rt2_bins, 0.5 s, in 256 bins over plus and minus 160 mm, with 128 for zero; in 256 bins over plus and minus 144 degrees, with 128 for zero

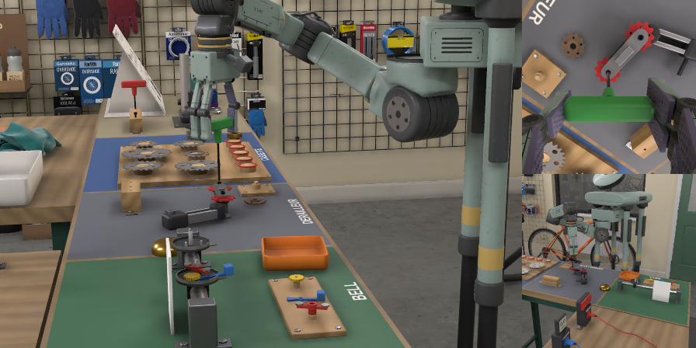R 609 74 156, 0 0 -100, 54 84 0, 73. Base. Camera 309 1680 452, 13 -96 -23, -99 -13 -1

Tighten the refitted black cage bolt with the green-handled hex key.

0 127 128 127 128 128 182 120 128 128 128
